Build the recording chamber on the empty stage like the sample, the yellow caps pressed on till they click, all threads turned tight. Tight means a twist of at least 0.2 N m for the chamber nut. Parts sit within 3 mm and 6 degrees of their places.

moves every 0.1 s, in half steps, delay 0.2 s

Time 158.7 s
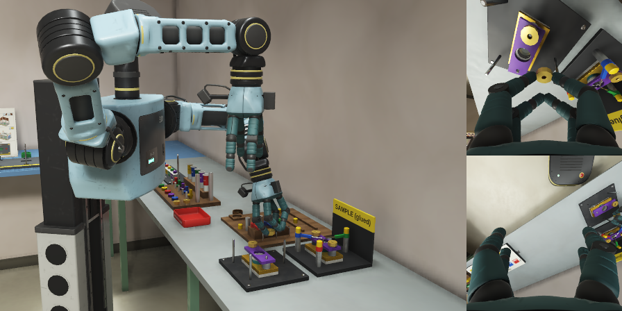C512 R506548472500600500516500599112t519434631i519566631m481566631r481434631e435499444 L528614552525594477568499573019t518517631i519482631m481494627r481506627e508551643

L486534449
L494532480
L498520497
hold
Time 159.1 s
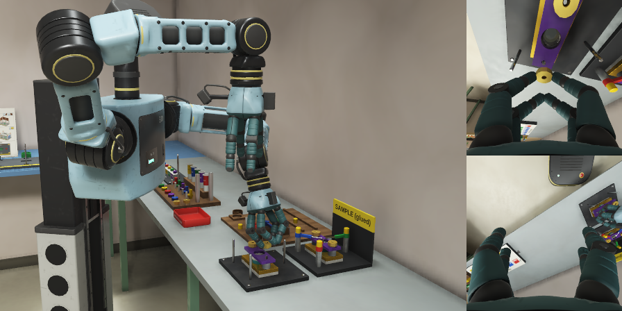C512 R506548471500600500516500599112t519434631i519566631m481566631r481434631e435499444 L525617538521594473579500561019t518517631i519482631m481494627r481506627e514553629

hold
Li499521492
Li499521492
Li499521492
Li499521492
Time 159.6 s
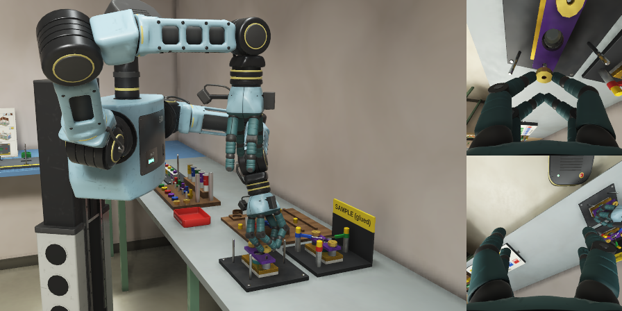C512 R506548472500600500516500599112t519434631i519566631m481566631r481434631e435499444 L525619538521594473579500561019t518517631i519482631m481494627r481506627e514555628

Li499521491
Li499521491
Li499521491
Li499521491
Li499521491
Li499521491
Li498521491
Li498521491
Li498521491
Li498521491
Li498521491
Li498521491
Li498521491
Li498521491
Li498521491
L498500501i498521491
L499506503498500501500i498521491
L500512504i498521491e499498503
L500516504499500503500i498521491
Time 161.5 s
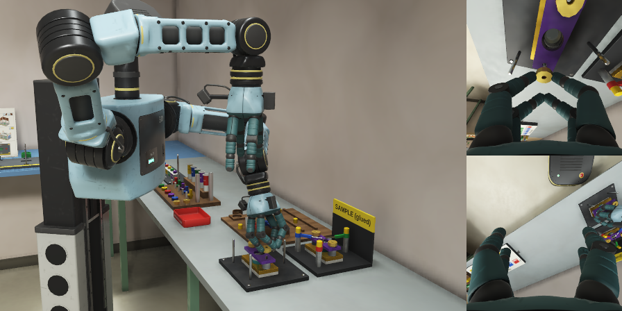C512 R506548472500600500516500599112t519434631i519566631m481566631r481434631e435499444 L525619538521594473579500561019t518517631i519482631m481494627r481506627e514555628

L499514503i498521491
L498512501i498521491
L498510501i498521491
Li498521491
